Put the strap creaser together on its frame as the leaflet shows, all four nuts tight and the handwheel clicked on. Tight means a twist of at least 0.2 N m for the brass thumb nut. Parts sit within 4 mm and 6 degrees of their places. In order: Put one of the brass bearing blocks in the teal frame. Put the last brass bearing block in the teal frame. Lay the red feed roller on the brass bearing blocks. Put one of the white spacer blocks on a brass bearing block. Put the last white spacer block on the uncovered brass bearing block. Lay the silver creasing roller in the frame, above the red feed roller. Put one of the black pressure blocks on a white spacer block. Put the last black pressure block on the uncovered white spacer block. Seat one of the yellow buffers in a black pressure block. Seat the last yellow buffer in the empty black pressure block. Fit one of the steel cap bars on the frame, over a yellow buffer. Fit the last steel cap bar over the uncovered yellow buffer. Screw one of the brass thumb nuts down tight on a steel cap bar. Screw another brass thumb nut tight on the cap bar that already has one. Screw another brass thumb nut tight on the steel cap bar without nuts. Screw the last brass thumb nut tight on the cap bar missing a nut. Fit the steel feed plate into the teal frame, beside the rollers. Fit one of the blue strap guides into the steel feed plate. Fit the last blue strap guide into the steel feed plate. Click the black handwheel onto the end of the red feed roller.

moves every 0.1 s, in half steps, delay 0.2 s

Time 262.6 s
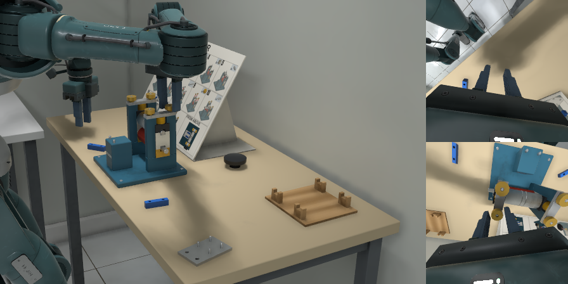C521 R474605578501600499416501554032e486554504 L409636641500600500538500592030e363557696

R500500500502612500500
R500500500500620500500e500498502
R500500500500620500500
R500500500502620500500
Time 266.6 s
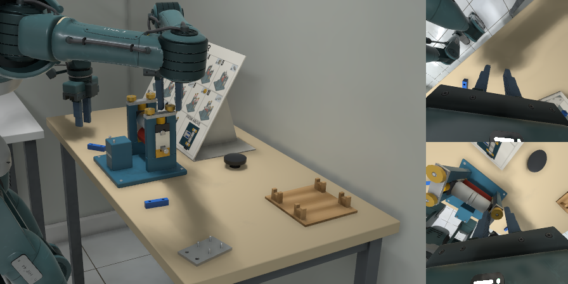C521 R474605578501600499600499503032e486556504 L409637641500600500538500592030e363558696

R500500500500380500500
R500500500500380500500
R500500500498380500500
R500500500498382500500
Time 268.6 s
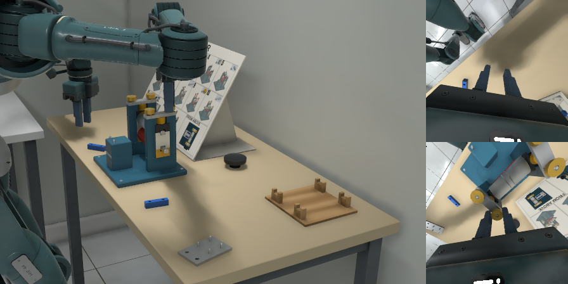C521 R474605579500600499514501599024e487555505 L409636641500600500538500592030e363557696

R502498498502620498500
R501498496502620498500e499498496
R501498496502620498500
R499498496500622498500
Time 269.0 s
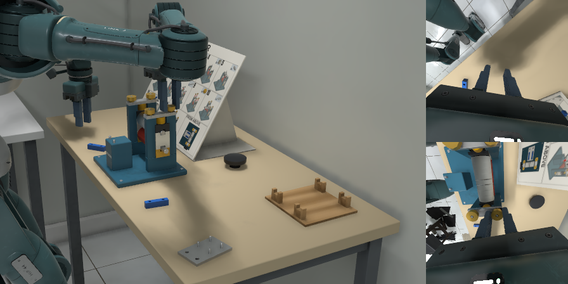C521 R474605579500600499590500543024e486556505 L409636641500600500538500592030e363557696

R499498496500622498500
R499498496500620498500
R499498496500620498500e500496502
R499498496500620498500
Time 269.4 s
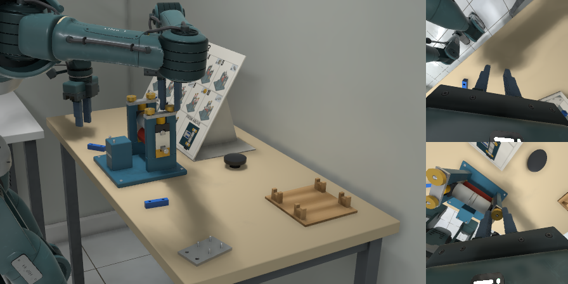C521 R474605579500600500594500467024e486557504 L409636641500600500538500592030e363557696

R497498497500622500500
R497498497500622500500
R497498497500620500500
R497498497500620500500
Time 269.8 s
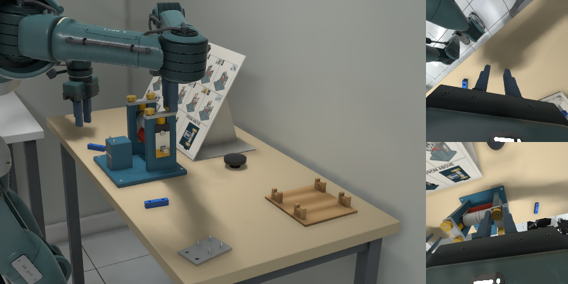C521 R475605579500600500524499403024e486557504 L409636641500600500538500592030e363557696

R498498498500620500500e500500500
R498498498502614500500
R498498498502572498500
R498498498500528498500
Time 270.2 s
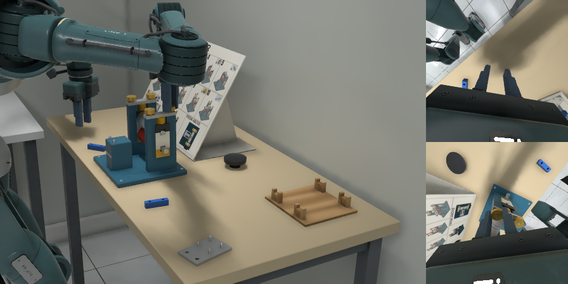C521 R475605578500600499441499419024e486558504 L409636641500600500538500592030e363557696

R498498498500504500500
hold
R498498498500490500514
R498498498500450500508
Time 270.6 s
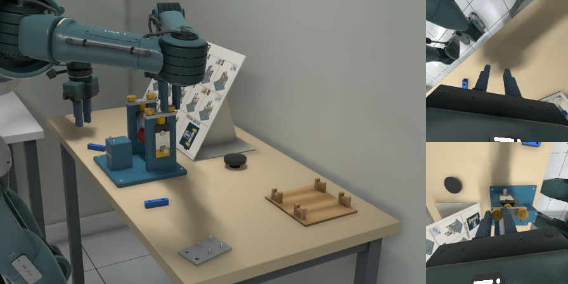C521 R474605578501600499424500434024e486558504 L409636641500600500538500592030e363557696

R500498500500406500500
R500500502500384500500
R500500500498378500500
R500500500498378500500
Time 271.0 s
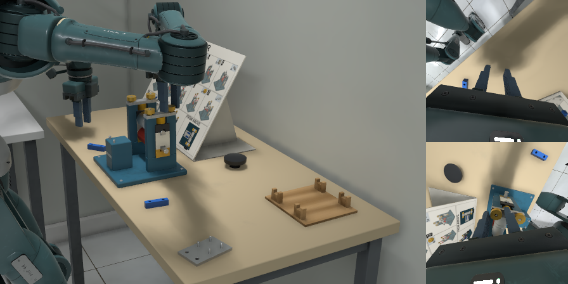C521 R474605578501600499451500413032e486558504 L409636641500600500538500592030e363557696

R500500500498378500500e502490498
R500500500500380500500
R500500500500380502500
R500500500498380502500
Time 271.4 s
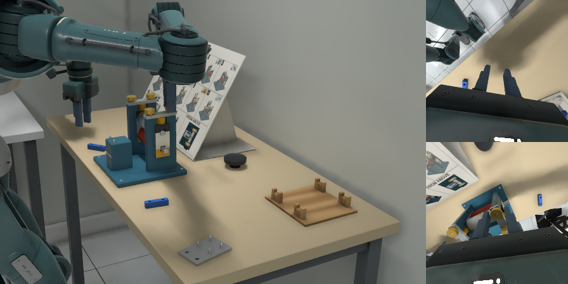C521 R474605578501600499537499407032e486557505 L409636641500600500538500592030e363557696

R500500500498380500500
R500500500500378500500
R500500500500380500500
R500500500500378500500
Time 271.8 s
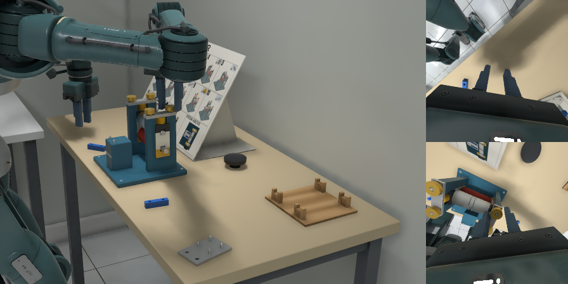C521 R474605578501600499598499480032e486556504 L409636641500600500538500592030e363557696

R500500500498380500500e502490498
R500500500498380500500
R500500500498380500500
R500500500500380502500
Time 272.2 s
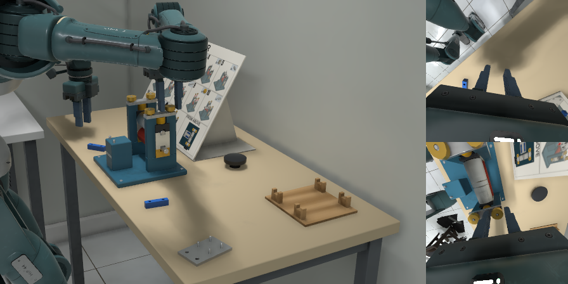C521 R474605578501600499577500564032e486555504 L409636641500600500538500592030e363558696

R500500500500380502500
R500500500498380500500
R500500500498380500500
R500500500500380500500e500494498
